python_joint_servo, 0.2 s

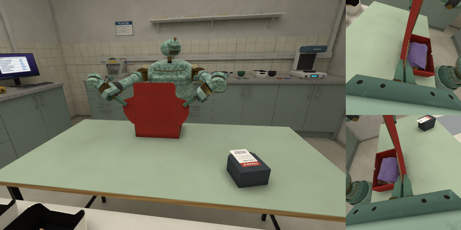R joints 85 25 -34 50 139 -122 -24, 652 -181 215, 0 79 -61, 100 -1 -1, 3. L joints 90 27 -48 50 145 -113 -30, 652 166 218, -1 -79 -61, -100 1 0, 3. Torso joints 248. Base. Camera 1530 220 487, -93 -13 -35, -13 99 -2
right.servo_j([1.490, 0.442, -0.597, 0.877, 2.420, -2.123, -0.427])
right.gripper.move(0.003)
left.servo_j([1.566, 0.480, -0.831, 0.869, 2.527, -1.980, -0.529])
left.gripper.move(0.003)
torso.move(0.248)
base.move(0.000, 0.000, 0.000)

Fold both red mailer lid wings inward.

right.servo_j([1.466, 0.463, -0.591, 0.939, 2.393, -2.078, -0.401])
right.gripper.move(0.006)
left.servo_j([1.544, 0.509, -0.827, 0.941, 2.498, -1.927, -0.501])
left.gripper.move(0.006)
